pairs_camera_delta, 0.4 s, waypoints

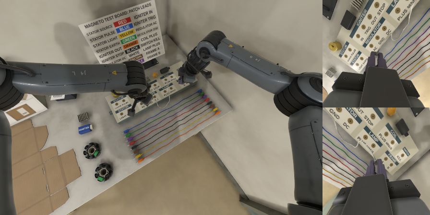R 111 -146 711, -19 20 96, 4 -98 21, 11. L -90 -38 665, -3 16 99, 84 54 -6, 11. Base. Head -3 66. Camera 736, 0 -40 -92

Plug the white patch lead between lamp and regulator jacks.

R: position x=-50 y=+15 z=+13 rotation rx=-1.4 ry=-17.3 rz=+19.4 grip=-11 | L: position x=+38 y=-33 z=+35 rotation rx=+18.7 ry=+9.1 rz=-13.4 grip=-11 | head pan=-0.1 tilt=+0.0
